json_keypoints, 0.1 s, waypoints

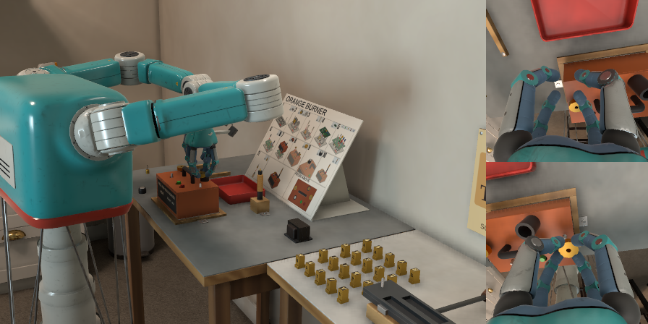R 354 -122 129, 1 0 -100, -90 -44 -1, 19, tips 0 -13 123, 17 0 123, 0 19 122, -16 0 123. L 435 27 116, 0 0 -100, 45 -89 1, 32, tips 0 23 123, 22 0 123, 0 -22 123, -22 0 123. Base. Camera -453 -1443 638, 55 78 -30, 81 -58 0
{"right": {"points": [353.1, -122.2, 248.7, 371.3, -113.0, 128.9, 336.5, -130.2, 128.6], "thumb": [0.0, -13.2, 122.6], "index": [16.7, 0.0, 122.6], "middle": [0.0, 19.0, 122.4], "ring": [-15.6, 0.0, 122.7]}, "left": {"points": [434.8, 27.9, 236.1, 446.8, 4.3, 116.2, 423.7, 50.4, 115.9], "thumb": [0.0, 22.6, 122.8], "index": [22.1, 0.0, 122.6], "middle": [0.0, -22.4, 123.2], "ring": [-22.3, 0.0, 122.7]}, "base": [0.0, 0.0, 0.000]}

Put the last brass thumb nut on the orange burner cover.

{"right": {"points": [350.6, -117.7, 238.6, 361.4, -111.3, 118.7, 339.6, -121.7, 118.6], "thumb": [0.0, 4.7, 111.2], "index": [-10.5, 0.0, 105.4], "middle": [0.0, -8.0, 105.9], "ring": [12.4, 0.0, 104.5]}, "left": {"points": [435.0, 27.5, 236.1, 446.5, 4.4, 116.1, 424.1, 50.0, 116.0], "thumb": [0.0, 21.8, 122.8], "index": [21.8, 0.0, 122.7], "middle": [0.0, -21.9, 123.2], "ring": [-21.7, 0.0, 122.7]}, "base": [-0.2, 0.0, 0.001]}
